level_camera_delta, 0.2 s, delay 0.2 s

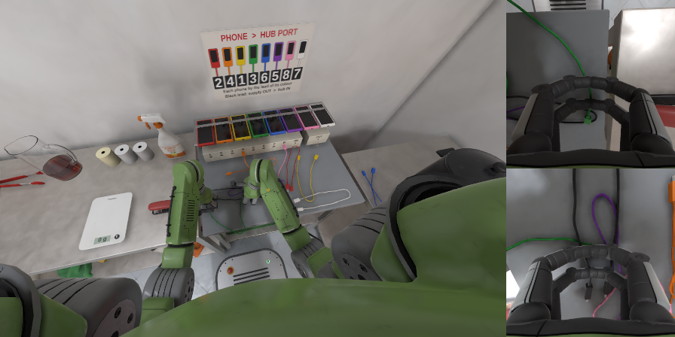R -27 724 303, -23 97 7, -3 -7 100, 0, tips 18 -4 131, 18 5 131, -18 3 130, -18 -6 129. L -200 710 240, 2 99 -11, -99 0 -15, 0, tips 18 4 130, 18 -5 131, -18 -6 130, -18 6 130. Base. Camera 735, 0 85 53, 100 0 0

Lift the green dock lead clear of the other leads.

R501506470491492501501t501518483i500471473m500474476r500527478 L521513455492518499500t500476477i500534463m500533468r500467469 B500500500
